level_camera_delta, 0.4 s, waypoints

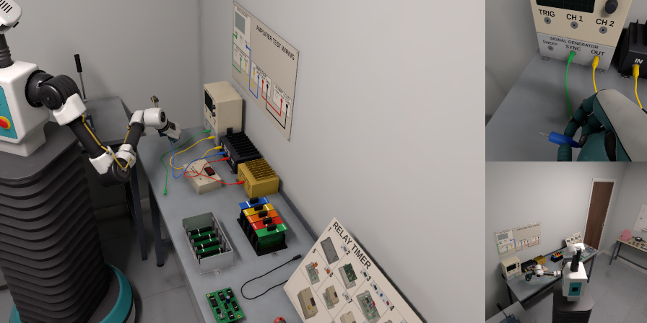R -303 1127 1757, -36 83 43, 91 20 37, 1, tips 18 35 106, 18 58 108, 7 44 66, -10 42 59, -22 41 53. Base. Camera 1207, 2 58 81, 100 -3 0

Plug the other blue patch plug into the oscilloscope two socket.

R560464520493554517499t500503499i500497499m500500500r500500500l500500500 B500500500
